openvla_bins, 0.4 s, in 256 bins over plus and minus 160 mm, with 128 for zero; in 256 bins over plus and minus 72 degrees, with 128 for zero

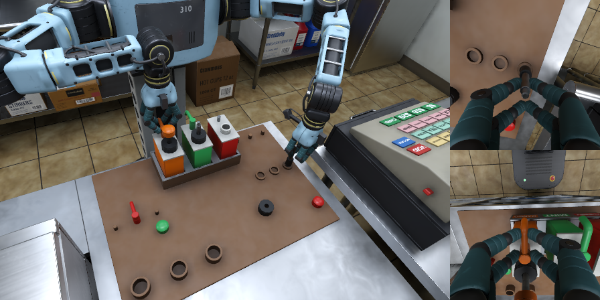R -173 -72 758, -10 67 73, 90 -25 36, 4, tips 18 -11 129, 19 10 129, -19 14 130, -19 -14 130. L 222 17 844, -9 66 75, 74 -46 49, 5, tips 18 11 130, 19 -10 131, -19 -4 128, -19 6 128. Base. Camera 703, 9 -65 -75

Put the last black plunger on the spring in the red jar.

128 126 126 128 128 128 0 128 128 128 128 128 128 128 128 128 128 129 127 128 121 120 128 128 128 0 128 128 128 128 127 129 128 127 129 128 129 129 128 128 128
